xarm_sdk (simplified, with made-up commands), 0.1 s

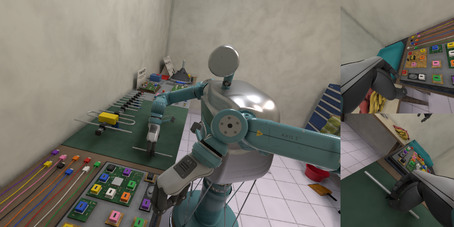R 414 20 809, 0 -1 -100, 26 97 -1, 27, tips 15 26 124, 24 68 126, 6 67 125. L 385 471 1016, 0 0 -100, -86 -50 0, 21, tips 15 -22 124, 15 -72 125, 7 -43 74. Base. Camera 451 733 1376, -12 -89 -44, -99 7 14
right.set_servo_cartesian([414.0, 19.6, 809.3, -179.7, 0.0, 164.9])
right.set_gripper_position(236)
right.move_thumb(14.9, 25.9, 124.1)
right.move_index(24.2, 67.7, 125.5)
right.move_middle(6.5, 67.4, 125.0)
left.set_servo_cartesian([385.1, 471.3, 1016.5, -180.0, 0.0, -59.8])
left.set_gripper_position(184)
left.move_thumb(15.3, -21.8, 124.2)
left.move_index(14.9, -72.1, 125.4)
left.move_middle(6.7, -43.1, 74.1)
base.move(0.0, 0.0, 0.0)

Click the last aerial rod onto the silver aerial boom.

right.set_servo_cartesian([413.9, 19.6, 809.5, -179.7, 0.0, 164.9])
right.set_gripper_position(203)
right.move_thumb(14.9, 28.9, 124.1)
right.move_index(24.2, 64.8, 125.5)
right.move_middle(6.5, 65.4, 125.0)
left.set_servo_cartesian([385.2, 471.5, 1016.1, -180.0, 0.0, -59.8])
left.set_gripper_position(183)
left.move_thumb(15.5, -22.0, 124.2)
left.move_index(15.0, -72.2, 125.7)
left.move_middle(6.6, -43.2, 73.6)
base.move(0.0, -0.1, 0.0)
